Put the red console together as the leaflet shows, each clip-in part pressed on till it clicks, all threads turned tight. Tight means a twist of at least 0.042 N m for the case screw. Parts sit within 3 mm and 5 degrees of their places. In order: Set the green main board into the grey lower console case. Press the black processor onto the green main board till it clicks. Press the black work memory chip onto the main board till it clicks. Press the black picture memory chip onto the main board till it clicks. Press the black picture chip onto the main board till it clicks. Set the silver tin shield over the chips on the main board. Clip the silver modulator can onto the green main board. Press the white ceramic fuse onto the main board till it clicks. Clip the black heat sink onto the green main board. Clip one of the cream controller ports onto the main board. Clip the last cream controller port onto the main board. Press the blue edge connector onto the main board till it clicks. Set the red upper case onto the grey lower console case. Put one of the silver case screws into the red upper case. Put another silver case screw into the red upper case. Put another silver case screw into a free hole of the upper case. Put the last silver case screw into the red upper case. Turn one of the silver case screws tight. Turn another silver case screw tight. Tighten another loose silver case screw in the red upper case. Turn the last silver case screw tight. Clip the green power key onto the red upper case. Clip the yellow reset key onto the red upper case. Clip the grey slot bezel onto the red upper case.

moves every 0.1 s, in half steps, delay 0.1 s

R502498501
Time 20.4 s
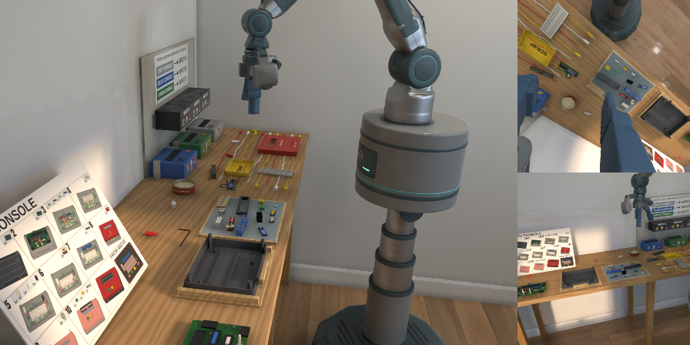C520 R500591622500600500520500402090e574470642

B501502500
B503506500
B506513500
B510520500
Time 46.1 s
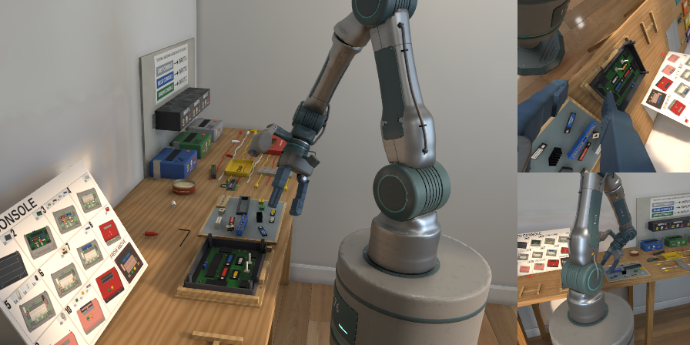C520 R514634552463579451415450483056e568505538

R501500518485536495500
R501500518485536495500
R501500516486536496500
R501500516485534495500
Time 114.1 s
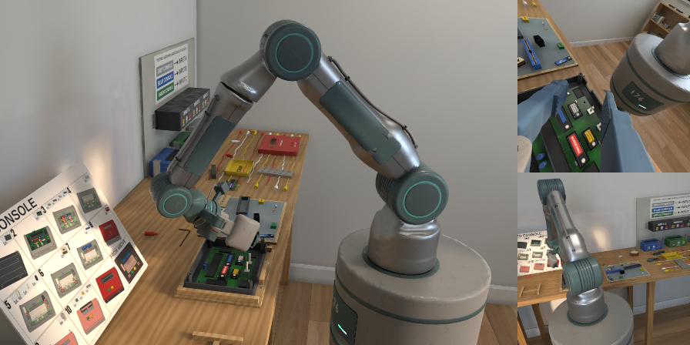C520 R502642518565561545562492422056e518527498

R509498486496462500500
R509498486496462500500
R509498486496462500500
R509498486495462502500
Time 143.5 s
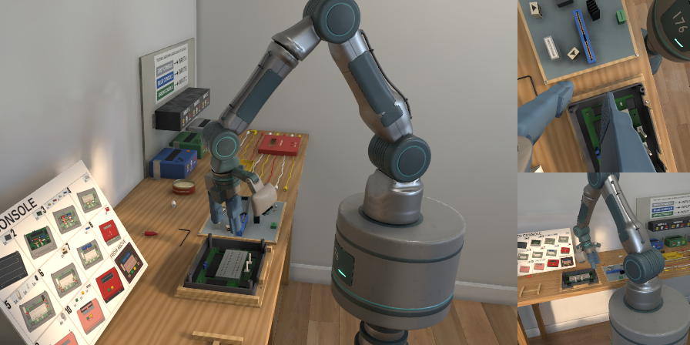C520 R489649548515598516569502428048e542516554

R483500536498536510500
R484500534496534509500
R483500536496534509500
R483502536498536510500
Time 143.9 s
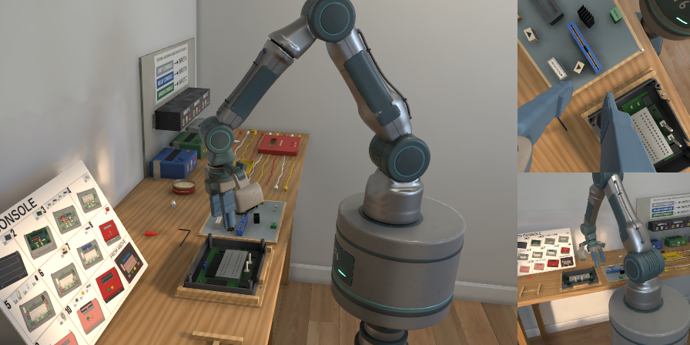C520 R485650555512599510548503412048e541516560

R483502536498536510500
R483500536498534510500
R483500536496534509500
R481500535496536509500
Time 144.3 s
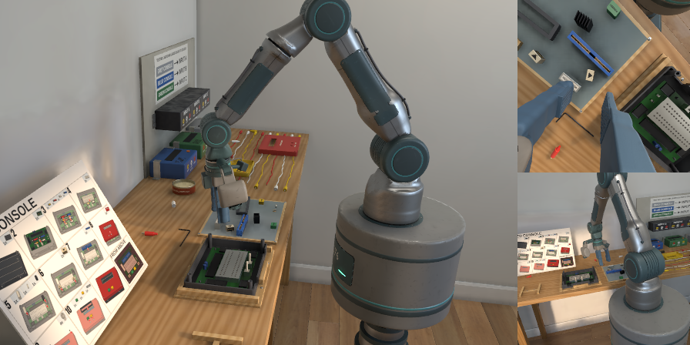C520 R481651563508600505523503403048e541516565

R483502536498536510500
R484504534498534510500
R485506533498532510500
R485512528497528507500
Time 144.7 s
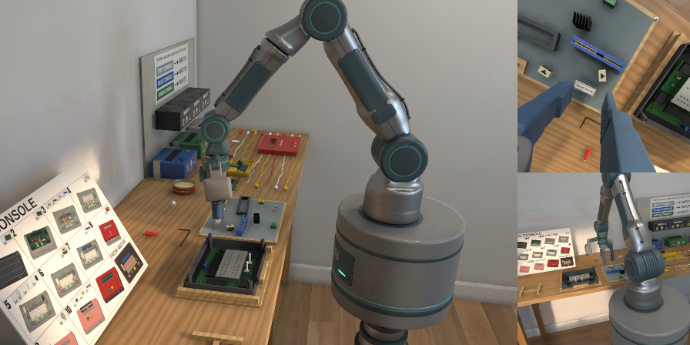C520 R477652570502600501498501400048e540516569

R491518520497520505500
R495516511500512504500
hold
hold
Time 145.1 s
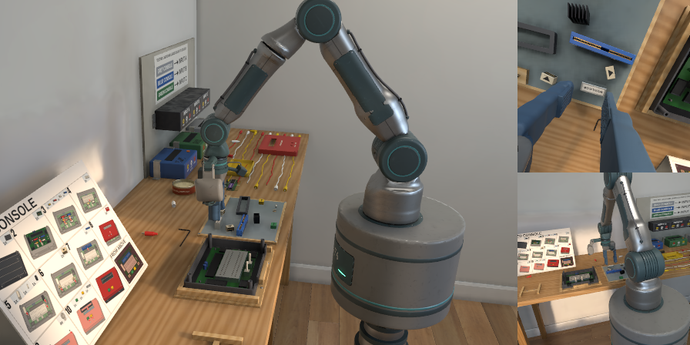C520 R475655573500600500487500401048e538518571

hold
hold
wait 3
R500504496
R501512494
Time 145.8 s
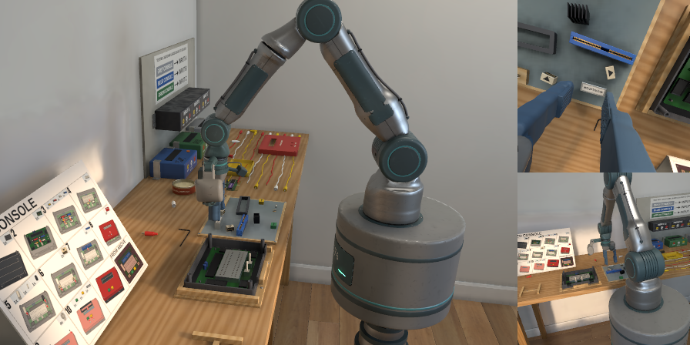C520 R475656573500600500487500401048e537518571

R501518494
R502518496498500499500
R503518499
R502516501
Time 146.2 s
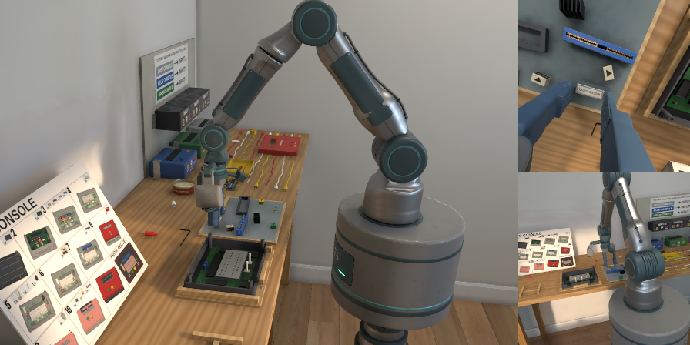C520 R475660572500600499487499401048e534520571

R504508502
R503502503
hold
hold
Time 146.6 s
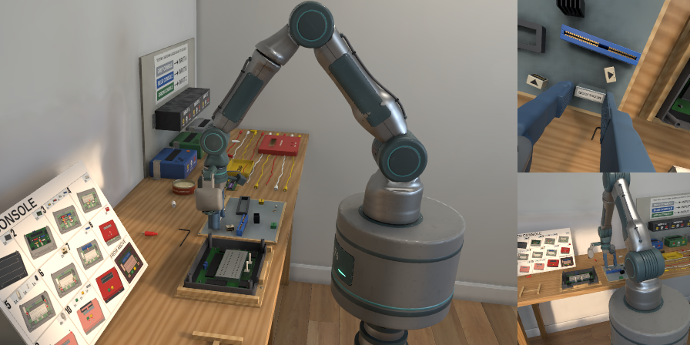C520 R475662573500600499487499401048e533521571

R501496498502500501486
hold
hold
R502498501
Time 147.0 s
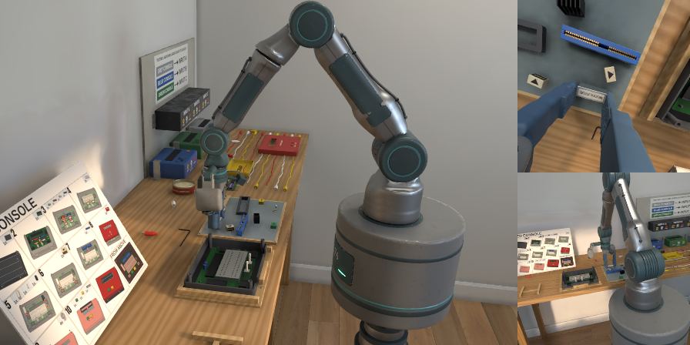C520 R475661573500600500487500401042e534521571

hold
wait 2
R503488499
R503476499
R503460495500498500500
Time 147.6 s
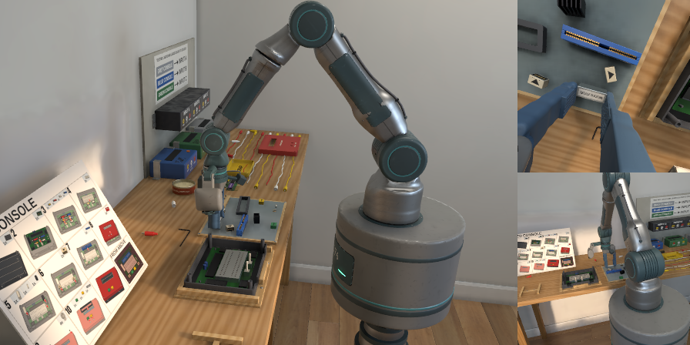C520 R475660573500600500487500401042e535520571

R504448486500494500500
R506444468500482500500
R508448449501470498500
R511464439501464498500
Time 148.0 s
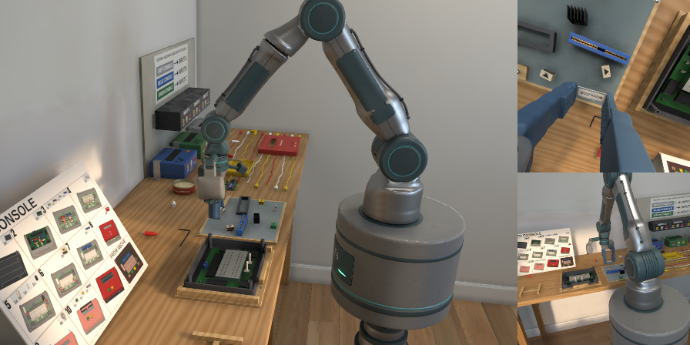C520 R476650568500600500496500400042e542515568

R510478436500464500500
R512490437498464499500
R511496439498462499500
R509500438498462499500
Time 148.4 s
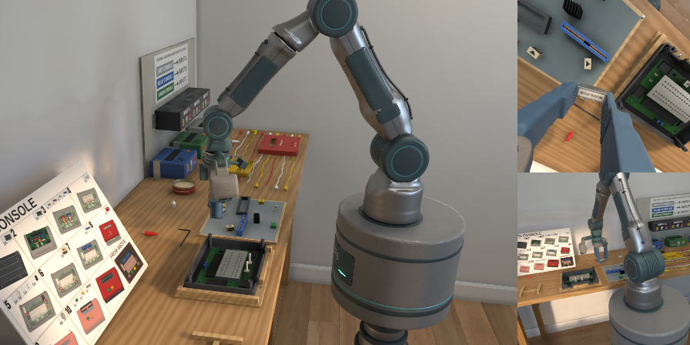C520 R478646555500600501523500403042e545514562

R509500438500464500500
R510500436500464500500
R512500437500464500500
R511500439498464499500
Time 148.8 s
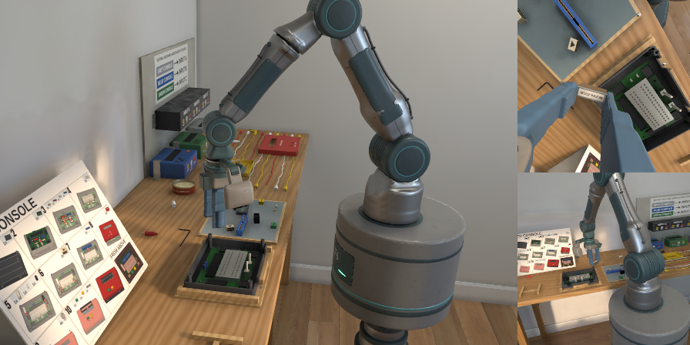C520 R480647542500600501549501413042e545514556

R511500439498464499500
R511502439498464499500
R511502439500464500500
R509500438499462502500
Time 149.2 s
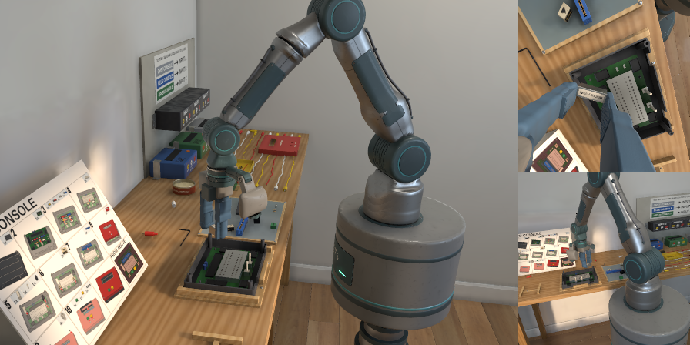C520 R482647529501600501570500429042e545515550

R509500438497462501500
R511500439498464499500
R510500441500464500500
R511502439500464500500
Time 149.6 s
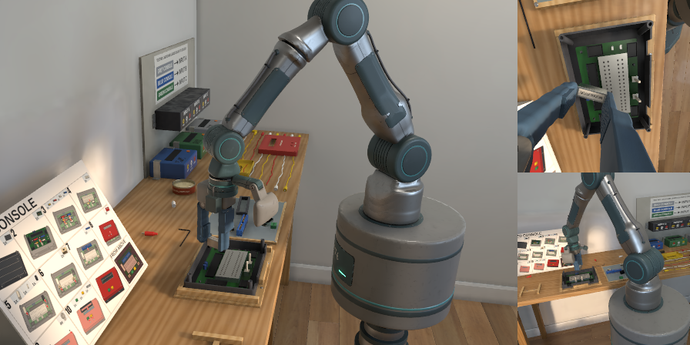C520 R484648515500600501587500450042e546516544

R511504439498464499500
R509510442498466499500
R508516449500468500500
R507526461500476500500
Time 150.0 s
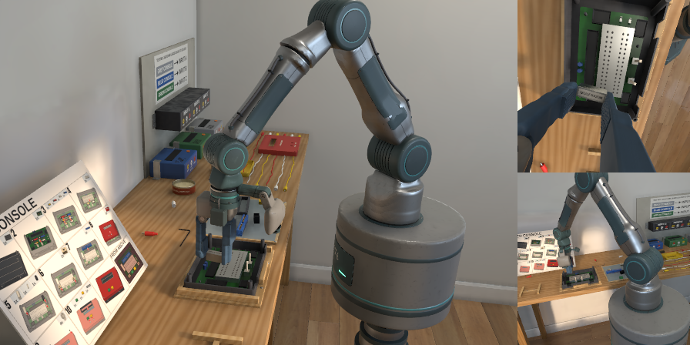C520 R486650503500600501597500475042e545519537

R504528478497486501500
R503520493
hold
R503498503500500500500
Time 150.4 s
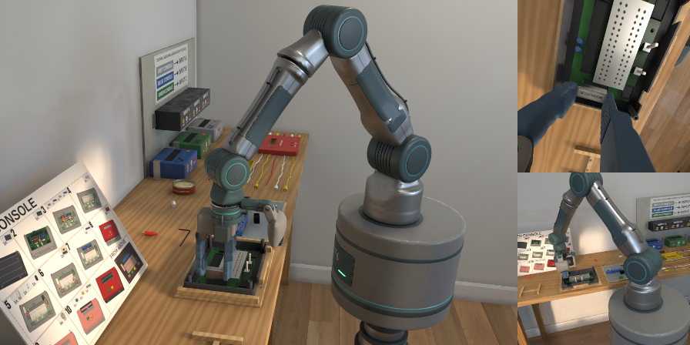C520 R486655498500600500599500484042e543522534

R501496503
hold
hold
hold
